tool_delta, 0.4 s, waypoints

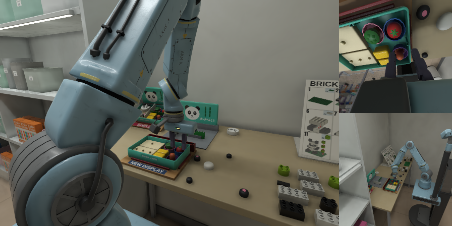R 9 293 578, 0 100 -1, 88 0 -47, 32. Base. Camera 367, -1 30 95, 100 3 0

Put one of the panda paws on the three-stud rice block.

R456644517500501462500
